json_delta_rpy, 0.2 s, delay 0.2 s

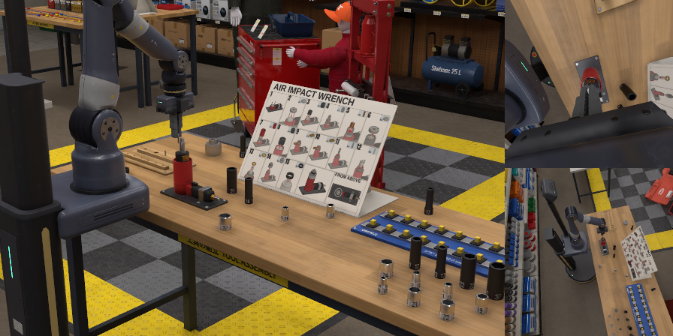R 354 16 192, 0 -1 -100, 100 1 0, 4. Base. Camera -1050 -1661 833, 68 66 -33, 70 -72 0

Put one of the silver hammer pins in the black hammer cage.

{"arm": {"position": {"x": -0.1, "y": 0.6, "z": -0.1}, "rotation": {"roll": 0.0, "pitch": 0.2, "yaw": 0.0}, "grip": 0.00}}
